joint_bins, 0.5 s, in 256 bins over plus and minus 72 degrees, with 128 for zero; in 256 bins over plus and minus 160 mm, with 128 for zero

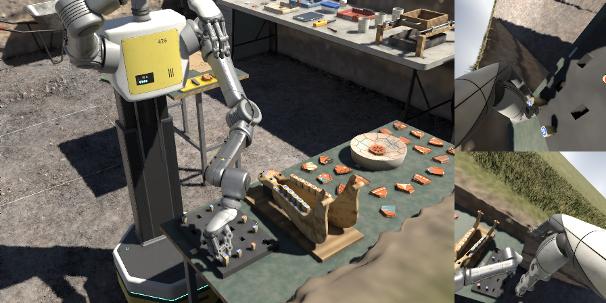R joints 117 38 -62 89 -96 101 -105, 529 54 604, 0 0 -100, 100 0 0, 104, tips 9 -10 133, 25 112 135, 7 113 135, -11 113 131. L joints 52 8 -50 59 50 -44 -47, 760 -73 34, 42 4 -91, -10 100 0, 3, tips 16 -35 134, 17 -63 135, 7 -47 79, -11 -43 70. Torso joints 811. Base. Camera 1727 -537 1055, -76 39 -52, 48 88 -5

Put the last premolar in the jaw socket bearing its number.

128 128 128 128 128 128 128 255 128 128 128 128 128 128 128 128 128 128 128 128 129 134 130 144 126 117 135 0 128 122 126 129 133 126 128 128 125 128 129 125 128 128 128 128
